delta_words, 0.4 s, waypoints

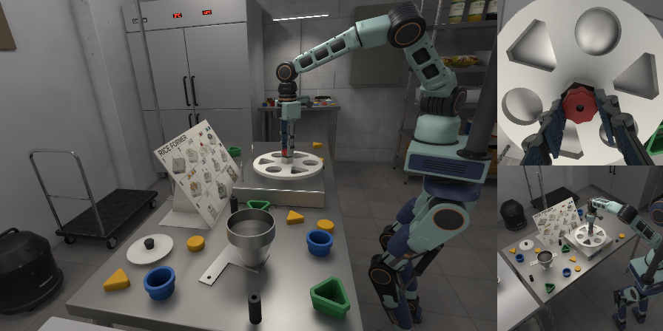R 131 331 951, 0 100 0, 32 0 -95, 38. Base. Camera 502, -2 38 92, 100 6 0

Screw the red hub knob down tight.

R away 2 tipaway 0 open 14
